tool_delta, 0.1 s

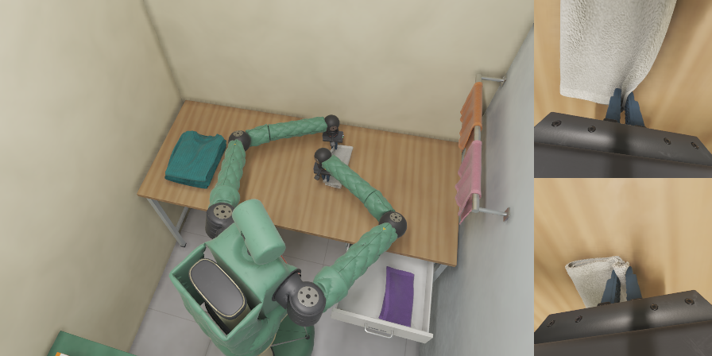R 147 1858 1158, 10 99 -3, -96 11 28, 11. L 211 1857 1370, 12 99 -4, -95 13 28, 9. Base. Camera 2698, -8 84 54, 100 10 0

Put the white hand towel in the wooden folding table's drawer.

R501499503500500501495 L500500503500500500498 B500500500
